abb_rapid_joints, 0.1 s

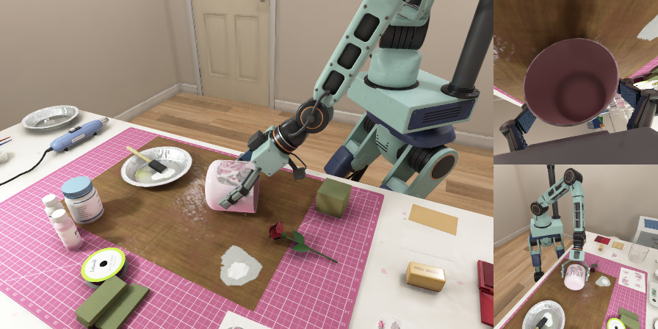R joints -55 49 -27 117 -98 19 161, 561 132 65, 62 -31 -72, 43 90 -1, 138. Torso joints 344. Camera 679 741 553, -22 -79 -57, -96 29 -4
MoveAbsJ [-54.5,49.2,-27.2,117.2,-98.4,19.2,160.6], vmax, fine, tool0;
g_MoveTo 137.8;
Set_torso [344.3];

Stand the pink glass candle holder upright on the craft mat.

MoveAbsJ [-55.2,52.5,-23.7,117.9,-105.2,30.1,171.1], vmax, fine, tool0;
g_MoveTo 138.0;
Set_torso [343.4];
